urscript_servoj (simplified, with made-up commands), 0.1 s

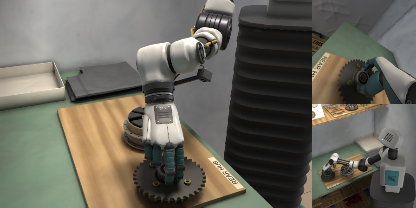R joints 40 7 59 22 -66 -29, 638 -246 60, 0 0 -100, 92 40 0, 41, tips 15 19 124, 24 74 125, 5 76 125, -9 40 61, -20 40 55. Torso joints 448. Base. Camera 1164 -125 471, -86 -25 -44, -28 96 0
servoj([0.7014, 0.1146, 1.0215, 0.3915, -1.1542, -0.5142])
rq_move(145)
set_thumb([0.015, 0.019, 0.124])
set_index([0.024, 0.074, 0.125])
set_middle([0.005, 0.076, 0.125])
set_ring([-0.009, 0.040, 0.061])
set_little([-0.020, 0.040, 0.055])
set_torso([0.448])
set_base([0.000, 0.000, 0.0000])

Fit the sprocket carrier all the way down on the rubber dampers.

servoj([0.6981, 0.1162, 1.0529, 0.3884, -1.1787, -0.5026])
rq_move(184)
set_thumb([0.018, 0.051, 0.115])
set_index([0.022, 0.057, 0.121])
set_middle([0.005, 0.059, 0.120])
set_ring([-0.010, 0.040, 0.059])
set_little([-0.020, 0.040, 0.053])
set_base([0.000, 0.000, 0.0001])
